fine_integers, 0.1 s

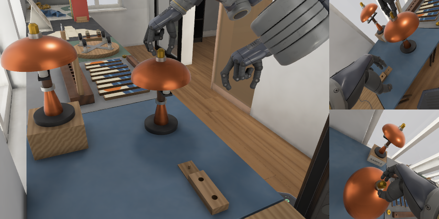R 551 27 1078, 0 0 -100, 94 33 0, 34, tips 14 22 124, 23 71 125, 6 72 125, -10 41 65, -21 39 60. L 295 142 1033, 0 0 -100, -98 -20 -1, 55, tips 15 -12 124, 24 -82 126, 6 -82 126, -10 -40 66, -22 -39 59. Base. Camera 379 851 1348, 16 -85 -51, -98 -19 0
55107,2734,107833,18202,25600,15,3373,1448,2245,12409,2349,7082,12518,623,7154,12485,-986,4085,6501,-2140,3873,5950,29465,14162,103293,-24314,19825,-40,5533,1459,-1161,12444,2375,-8197,12581,644,-8192,12554,-973,-4032,6585,-2171,-3899,5947,0,0,0

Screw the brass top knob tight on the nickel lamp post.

55098,2731,107822,18214,25589,10,2698,1548,2645,12408,2349,6732,12518,623,6804,12485,-994,4041,6527,-2073,3883,5901,29467,14185,103291,-24312,19823,-42,5566,1469,-1132,12445,2374,-8215,12582,642,-8207,12556,-973,-4015,6517,-2154,-3898,5956,2,-10,2
